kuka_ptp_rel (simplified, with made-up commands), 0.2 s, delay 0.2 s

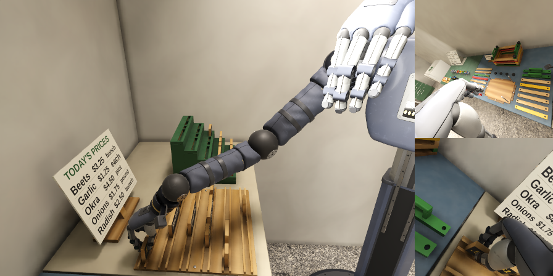R joints 41 24 -10 46 -1 -59 47, 667 -482 47, 1 0 -100, 67 -75 0, 9, tips 15 34 126, 24 58 126, 7 58 126, -10 41 66, -21 39 59. L joints 118 7 -81 87 81 -97 79, 504 -68 536, 0 0 -100, -100 0 0, 96, tips 15 12 123, 21 -106 124, 4 -106 125, -13 -107 122, -28 -104 102. Torso joints 802. Base. Camera 900 52 633, -62 -67 -41, -72 69 -3

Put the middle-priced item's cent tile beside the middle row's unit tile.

R: PTP_REL {A1 -0.21, A2 0.36, A3 0.25, A4 1.99, A5 0.34, A6 -1.71, A7 -0.42}
R: GRIP(0.0)
R: SET_thumb({thumb_x 0.0, thumb_y 3.2, thumb_z -1.4})
R: SET_index({index_x -0.6, index_y -1.1, index_z -0.7})
R: SET_middle({middle_x 0.0, middle_y -1.5, middle_z -0.8})
R: SET_ring({ring_x 0.0, ring_y 0.0, ring_z -1.3})
R: SET_little({little_x 0.5, little_y -0.2, little_z -1.3})
L: PTP_REL {A1 0.02, A2 0.05, A3 0.02, A4 0.12, A5 0.02, A6 -0.03, A7 0.07}
